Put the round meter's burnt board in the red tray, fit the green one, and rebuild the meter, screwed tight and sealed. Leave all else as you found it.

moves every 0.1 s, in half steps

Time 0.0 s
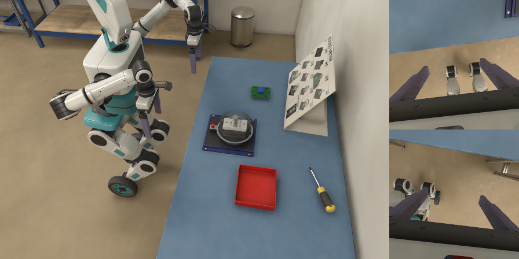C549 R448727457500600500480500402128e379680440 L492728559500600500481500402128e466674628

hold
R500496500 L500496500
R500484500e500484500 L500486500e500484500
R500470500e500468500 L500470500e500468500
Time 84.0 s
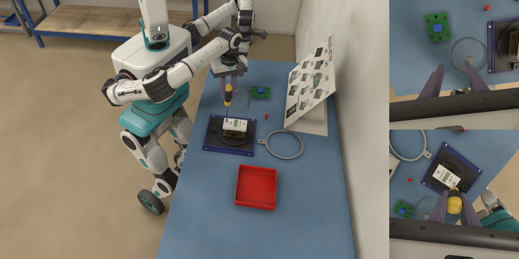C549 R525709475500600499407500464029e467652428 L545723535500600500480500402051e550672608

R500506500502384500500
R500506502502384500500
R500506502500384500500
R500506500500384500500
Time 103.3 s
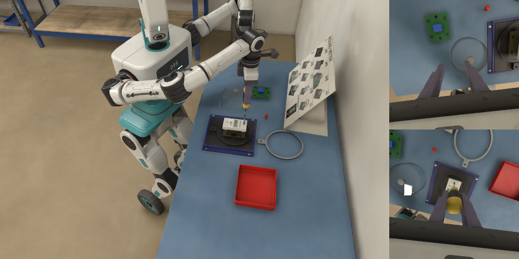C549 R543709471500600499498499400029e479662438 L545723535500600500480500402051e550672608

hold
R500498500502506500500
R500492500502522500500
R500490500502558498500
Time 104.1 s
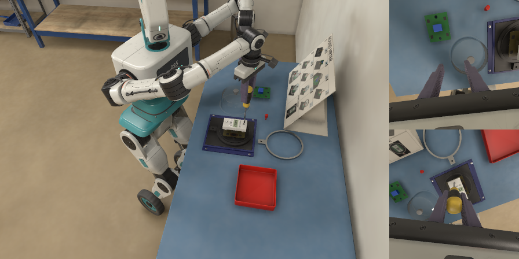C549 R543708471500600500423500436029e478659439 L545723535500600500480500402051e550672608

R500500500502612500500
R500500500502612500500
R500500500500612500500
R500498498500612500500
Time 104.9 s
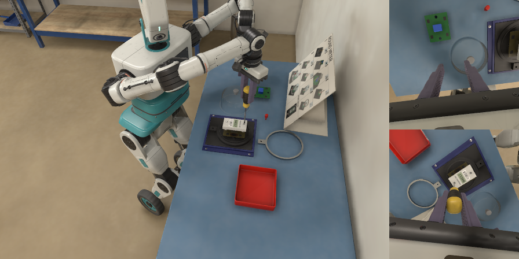C549 R544708470500600500448500586029e475653441 L545723535500600500480500402051e550672608

R500500500500612500500
R498498500500612500500
R498498500500612500500
R500500500500612500500e490480514
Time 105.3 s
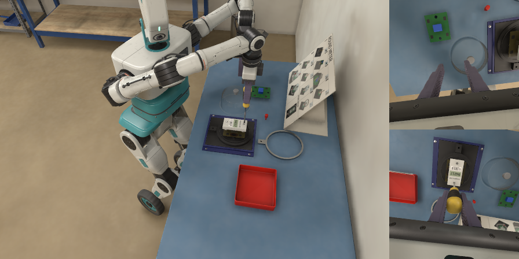C549 R543708470500600500531500595029e474650443 L545723535500600500480500402051e550672608

R500500500500612500500
R498498500500614500500
R498500500500614500500
R500500500500612500500
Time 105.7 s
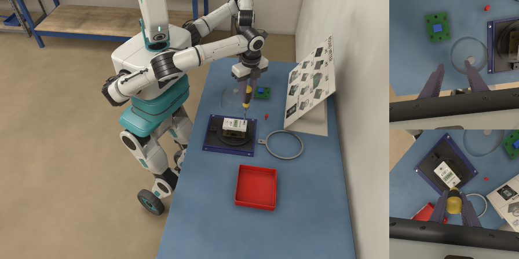C549 R543708470500600500593500538029e472645446 L545723535500600500480500402051e550672608

R500500502500604500500
R500506500500564500500
R500512500500514500500
R500510500500454500500
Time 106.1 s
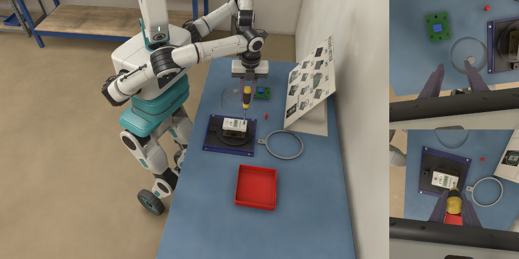C549 R543709470500600500600500491029e471644448 L545723535500600500480500402051e550672608

R500506500500408500500
R502506498500388500500e506516486
R502506498500384500500
R502506498500384500500
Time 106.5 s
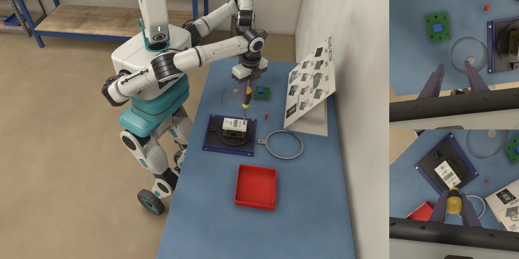C549 R543709470500600500578500563029e473647445 L545723535500600500480500402051e550673608

R502506498500384500500
R502506498500384500500
R502506500500384500500
R502506500500384500500
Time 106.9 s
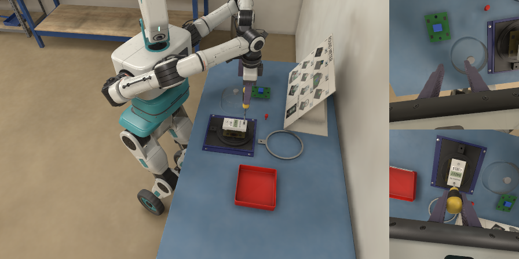C549 R543709471500600500502500600029e475651442 L545723535500600500480500402051e550672608

R502506500500384500500e504514488
R502506498502384500500
R502506498502382500500
R502506500500382500500
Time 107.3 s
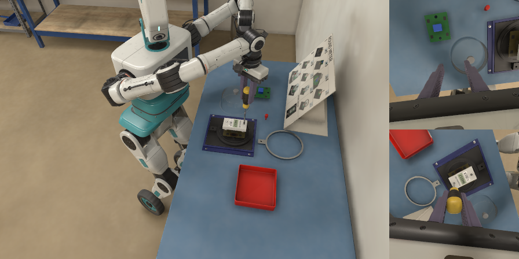C549 R543709471500600500424500565029e476655440 L545723535500600500480500402051e550672608

R502506500500384498500
R502506500502384498500
R502506500502384500500
R502506502500384500500e504512496
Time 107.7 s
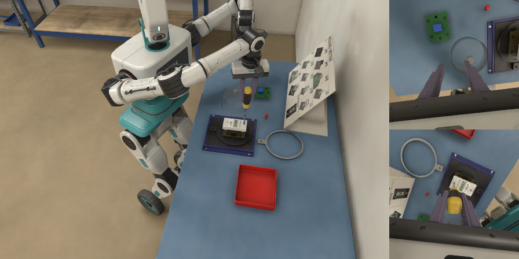C549 R543709471500600500401500484029e478658439 L545723535500600500480500402051e550672608

R502506502500384500500
R502506500500384500500
R500506500502384500500
R500506500502384500500
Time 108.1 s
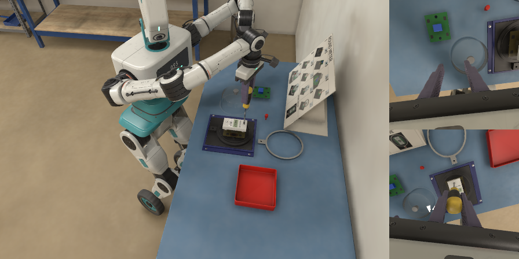C549 R543709471500600500449500414029e479661438 L545723535500600500480500402051e550672608

R500506500500390500500
R502506500500432500500
R502506500502476500500
hold
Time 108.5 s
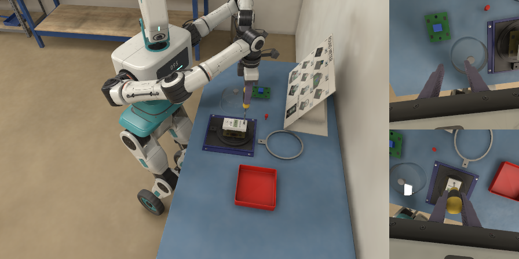C549 R543709471500600500498500400029e479662438 L545723535500600500480500402051e550672608

hold
R500498502500506500500
R502492500500520500500
R502490500502558500500
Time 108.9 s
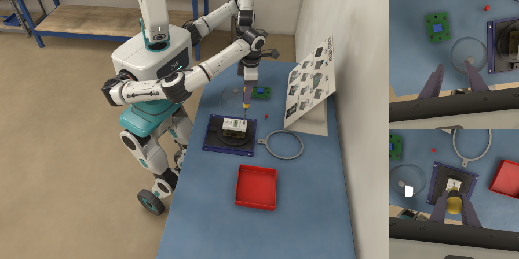C549 R543709471500600500491500400029e479662438 L545723535500600500480500402051e550672608

R500494500500594498500e492484502
R500498500500608500500
R500500500502612500500
R500500500500612500500
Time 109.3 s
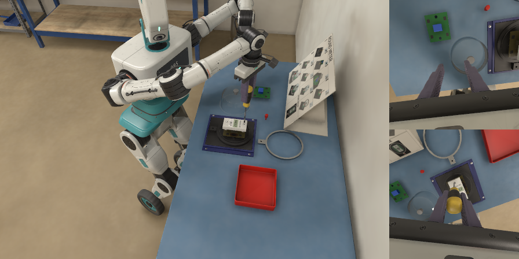C549 R544708471500600500423500436029e478659439 L545723535500600500480500402051e550672608

R500500498500612500500
R500500500500612500500
R500500498500614500500e492482506
R500498500500614500500
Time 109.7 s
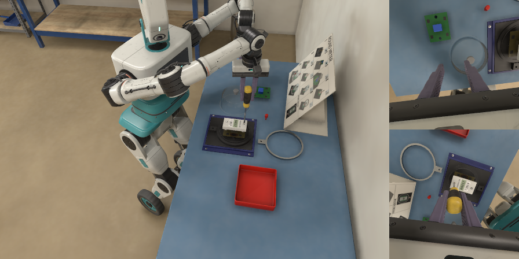C549 R544708471500600500401500516029e477656440 L545723535500600500480500402051e550672608

R500498500500612500500
R500500500500612498500
R500500498500612498500
R500500498502612500500
